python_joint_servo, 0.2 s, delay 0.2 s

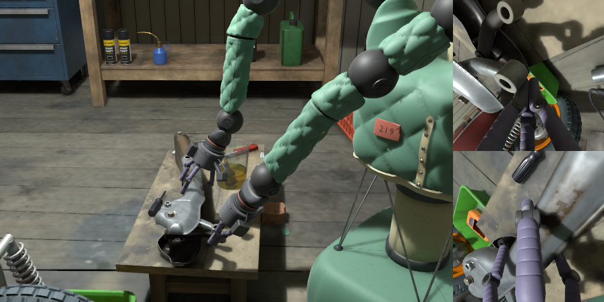R joints 57 43 58 55 -6 -23 11, 386 -547 118, 41 -30 -86, -86 -44 -26, 77. L joints -31 104 27 32 15 -2 42, 480 -328 90, 29 -48 -83, -39 73 -56, 2. Torso joints 5. Camera 1195 513 891, -60 -66 -44, -74 68 -1
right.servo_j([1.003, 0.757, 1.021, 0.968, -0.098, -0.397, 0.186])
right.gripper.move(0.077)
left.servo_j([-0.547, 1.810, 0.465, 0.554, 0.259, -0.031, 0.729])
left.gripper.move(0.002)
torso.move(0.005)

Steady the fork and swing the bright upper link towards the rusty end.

right.servo_j([0.995, 0.754, 1.023, 0.971, -0.077, -0.385, 0.167])
right.gripper.move(0.059)
left.servo_j([-0.662, 1.815, 0.589, 0.409, 0.264, 0.012, 0.767])
left.gripper.move(0.000)
